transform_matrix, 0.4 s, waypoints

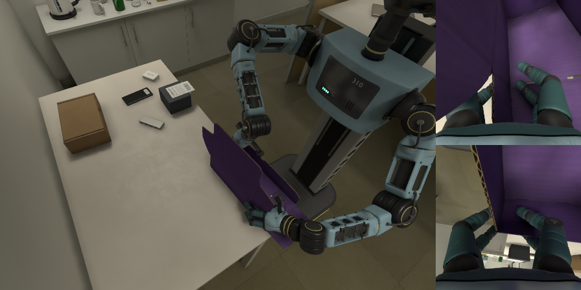R 428 -130 860, -8 -42 -91, 99 9 -13, 30, tips 19 -26 131, 19 20 130, -19 23 131, -19 -25 131. L 537 110 835, 21 -83 -52, -95 -4 -32, 26, tips 19 21 131, 19 -21 131, -19 -21 131, -19 21 131. Base. Camera 826 298 1618, -34 -49 -80, -84 54 3
right matrix: -0.141 0.986 -0.084 0.428 0.905 0.094 -0.415 -0.130 -0.402 -0.134 -0.906 0.860; gripper: 0.030; thumb: 0.019 -0.026 0.131; index: 0.019 0.020 0.130; middle: -0.019 0.023 0.131; ring: -0.019 -0.025 0.131
left matrix: -0.239 -0.948 0.211 0.537 -0.558 -0.043 -0.828 0.110 0.794 -0.316 -0.519 0.835; gripper: 0.026; thumb: 0.019 0.021 0.131; index: 0.019 -0.021 0.131; middle: -0.019 -0.021 0.131; ring: -0.019 0.021 0.131
base: 0.000 0.000 0.000

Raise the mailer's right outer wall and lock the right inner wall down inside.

right matrix: -0.153 0.986 -0.066 0.429 0.861 0.100 -0.499 -0.130 -0.486 -0.134 -0.864 0.860; gripper: 0.044; thumb: 0.019 -0.027 0.131; index: 0.019 0.033 0.132; middle: -0.019 0.030 0.131; ring: -0.019 -0.027 0.131
left matrix: -0.241 -0.948 0.209 0.537 -0.562 -0.040 -0.826 0.109 0.791 -0.317 -0.523 0.823; gripper: 0.011; index: 0.019 -0.016 0.130; ring: -0.019 0.049 0.133
